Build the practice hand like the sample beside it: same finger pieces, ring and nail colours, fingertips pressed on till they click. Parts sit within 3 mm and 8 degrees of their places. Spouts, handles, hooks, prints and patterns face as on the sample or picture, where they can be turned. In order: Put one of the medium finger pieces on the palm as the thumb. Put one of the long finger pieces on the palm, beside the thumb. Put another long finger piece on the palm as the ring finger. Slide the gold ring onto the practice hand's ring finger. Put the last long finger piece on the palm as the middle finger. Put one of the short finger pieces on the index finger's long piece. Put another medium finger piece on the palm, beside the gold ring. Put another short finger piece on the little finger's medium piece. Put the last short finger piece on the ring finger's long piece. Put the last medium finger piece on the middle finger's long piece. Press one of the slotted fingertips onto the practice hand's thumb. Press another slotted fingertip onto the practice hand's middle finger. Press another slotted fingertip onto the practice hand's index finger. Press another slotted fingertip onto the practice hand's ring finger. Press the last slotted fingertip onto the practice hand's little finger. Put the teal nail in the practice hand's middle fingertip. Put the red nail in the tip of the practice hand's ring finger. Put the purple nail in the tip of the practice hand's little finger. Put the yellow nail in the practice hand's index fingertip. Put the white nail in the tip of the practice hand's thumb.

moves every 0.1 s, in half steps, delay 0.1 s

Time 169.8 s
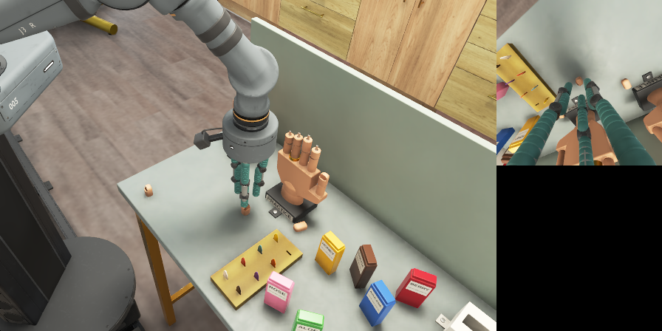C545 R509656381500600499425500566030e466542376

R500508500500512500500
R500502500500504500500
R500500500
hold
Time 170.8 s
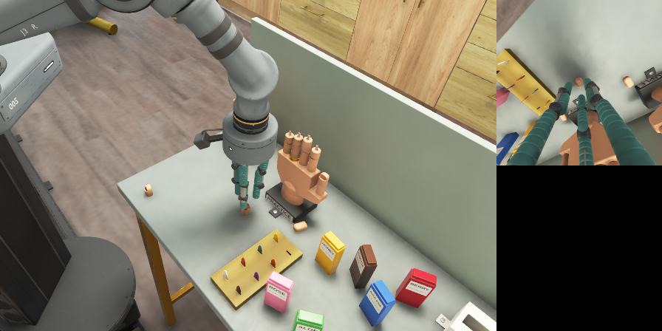C545 R509658381500600499424500565030e467543376

R504502499500446500500
R503502500500444500500
R504500502500444500500e500506500
R503500500500444500500
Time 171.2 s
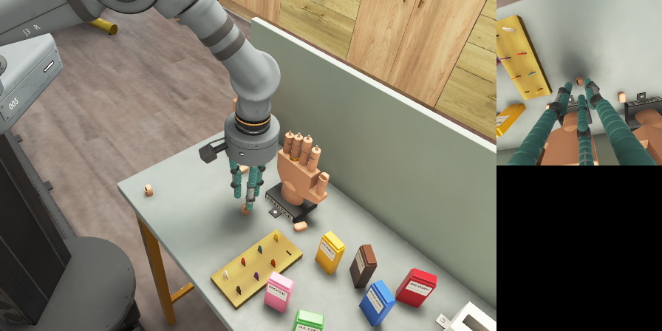C545 R510658381500600499405500530030e468543376

R503502500500444500500
R503502500500444500500
R503500500500444500500
R503500500500444500500
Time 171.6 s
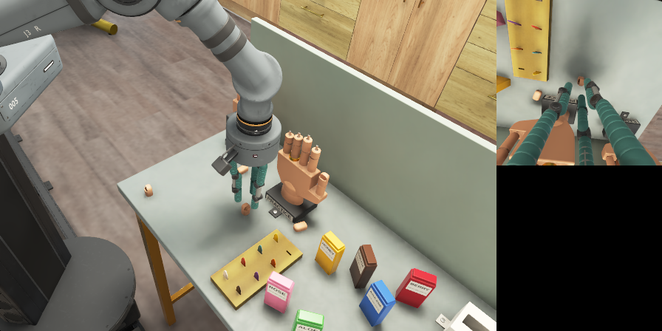C545 R511658381500600499401500488030e468544376

R503502500500444500500
R503502500500444500500
R504502499500444500500
R504502499500446500500
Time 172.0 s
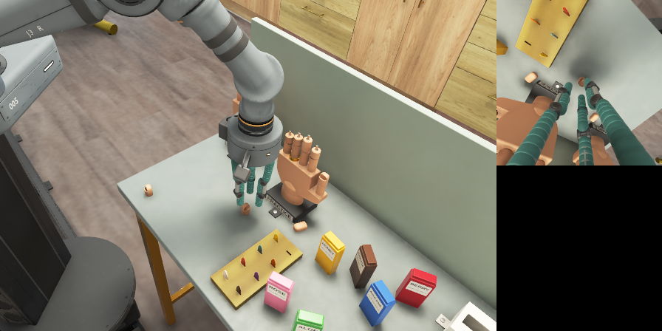C545 R511658381500600500415499448030e469544376

R503502500500446500500
R503504500500444500500
R503506500500444500500
R503508500500448500500
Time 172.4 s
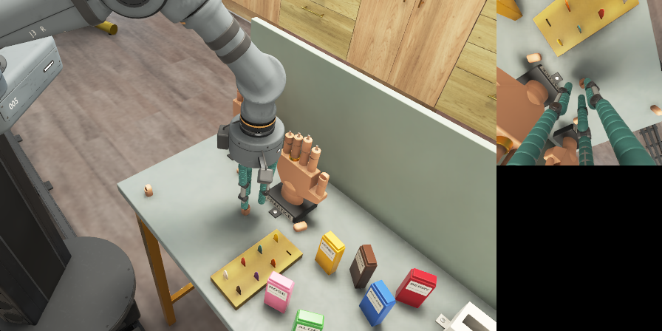C545 R512659381499600499444499417030e469545376

R503512500500454500500e499516499
R503524500500472500500e501524499
R501532499
R500534500
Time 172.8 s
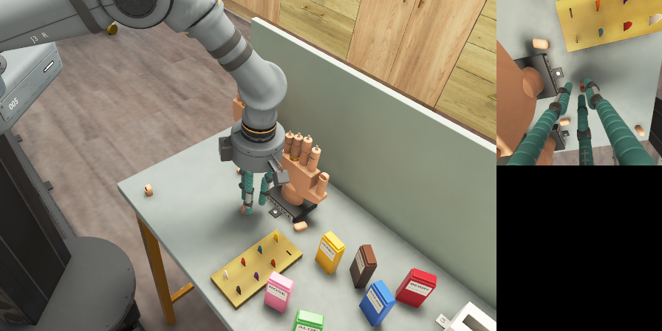C545 R512663381499600499468499405030e470548376

R500528500499500499478
R500526497
hold
hold
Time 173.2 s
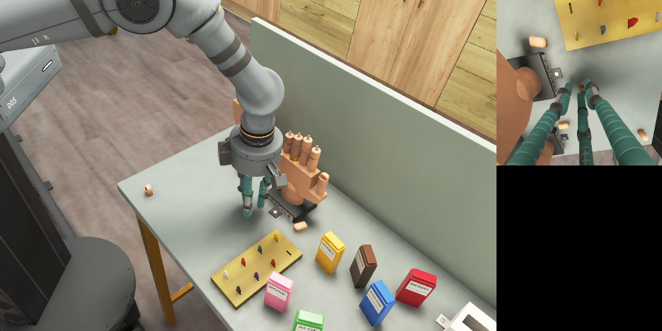C545 R512665381500600499468499405027e471551377

hold
hold
hold
hold
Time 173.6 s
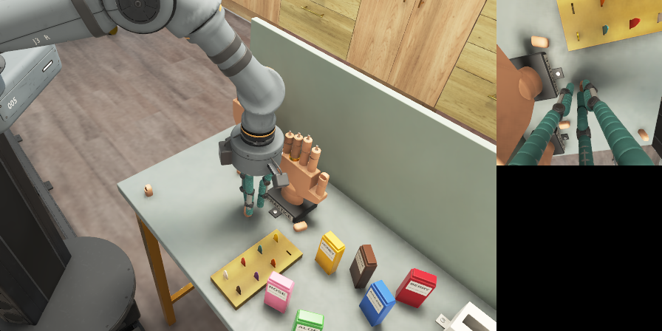C545 R513665381500600499469499405022e471550377

hold
R503504500500500500500
hold
hold
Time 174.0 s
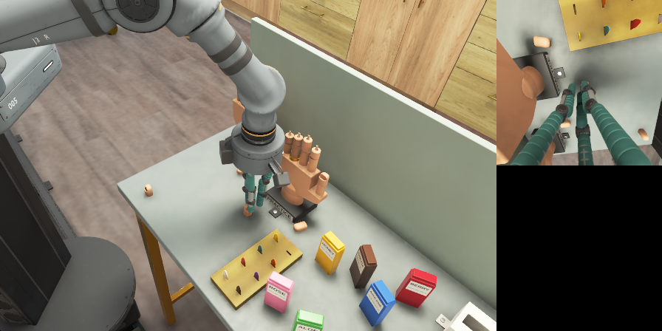C545 R513664382500600500469500405014e471550377

hold
hold
R501502499500500500500
hold
hold
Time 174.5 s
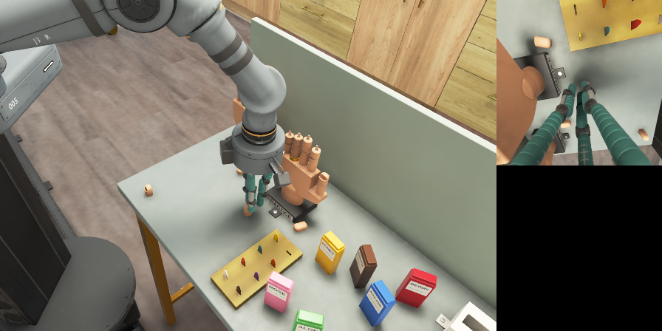C545 R514664382500600500469500405014e471550377

R500502500
R500500500500500500500
hold
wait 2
R500502500500500500516
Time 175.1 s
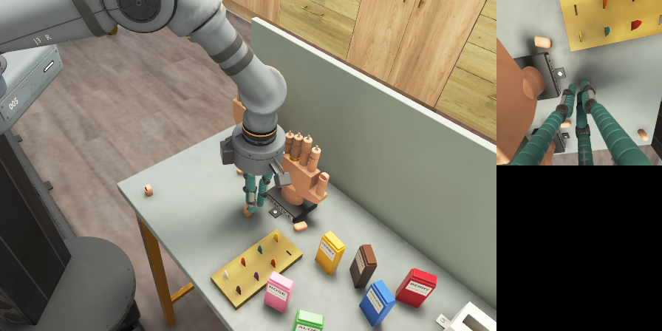C545 R514664382500600500470500405014e471550376

R497510497500502500500
R492522494499504501500
R493520495
R496518498
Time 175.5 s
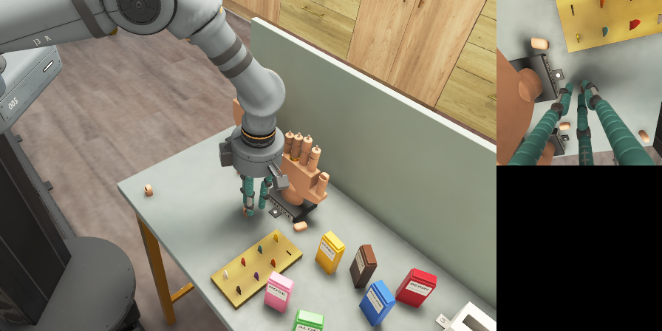C545 R513666381500600499468499405029e471550376

hold
hold
R498502504
R500488503
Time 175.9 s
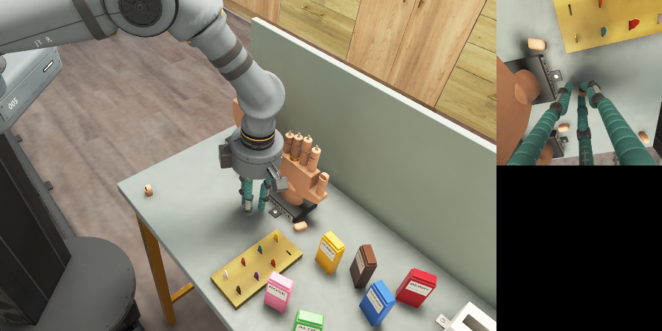C545 R513667381500600499468499405029e471551376

R500474500
R500462500
R500458500
R500458500
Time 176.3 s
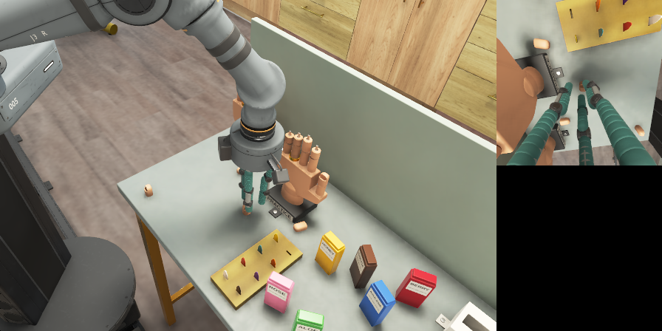C545 R512660381500600499468499405030e470547376

R500468500
R500480500
R500490500
hold
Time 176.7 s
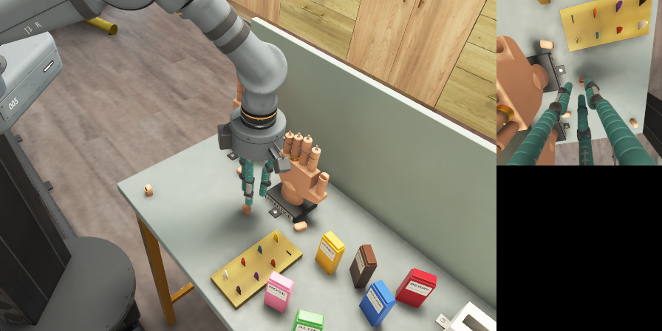C545 R512654381500600499468499405030e468542376

hold
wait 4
R500498500500518500500
R497498500500538500500
R497498500500550500500
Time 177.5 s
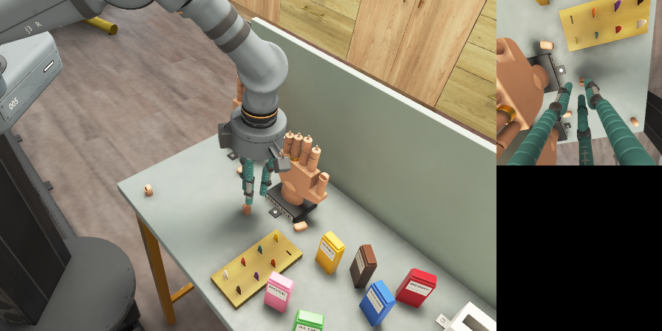C545 R513654381500600499463499407030e468542376

R497498500500554500500
R499498501500554500500
R496500501500554500500
R496500501500554500500e493502498
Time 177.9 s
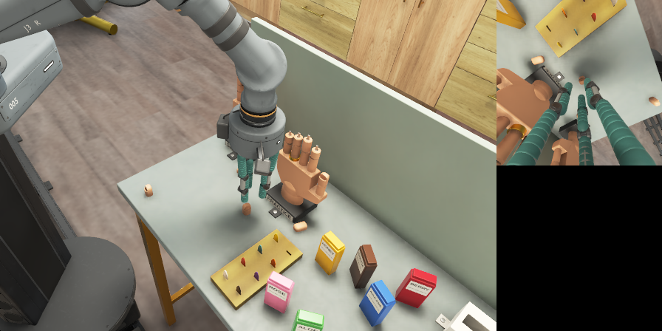C545 R512653381500600499430499429030e468541376

R497498500500556500500
R497498500500556500500
R497500500500556500500
R497500500500554500500
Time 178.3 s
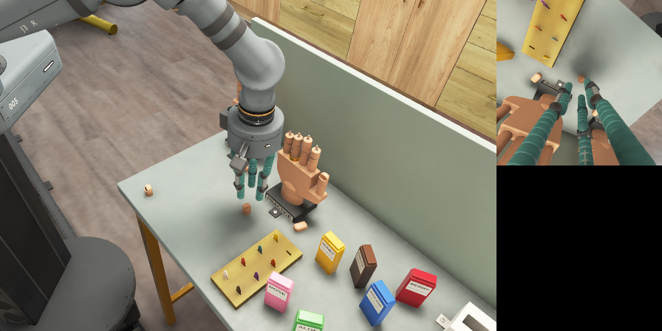C545 R511653381500600499407500464030e467541376

R497500500500554500500
R496500501500554500500
R497500503500556500500
R499500501500556500500
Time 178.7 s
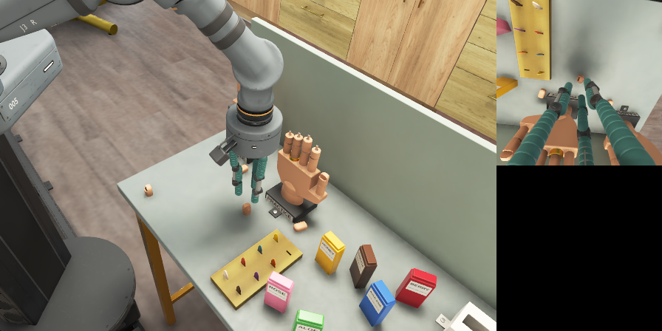C545 R511653381500600499400500504030e466540376

R497502500500554500500
R497508500500550500500
R497512500500546500500e499512499
R499518501500528500500
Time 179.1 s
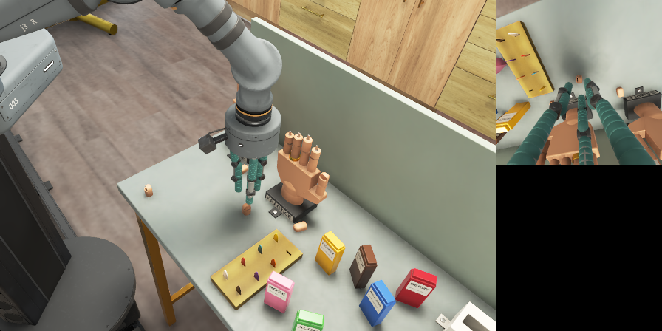C545 R510654381500600499410500544030e467541376

R499520499
R500512500
hold
R500500500
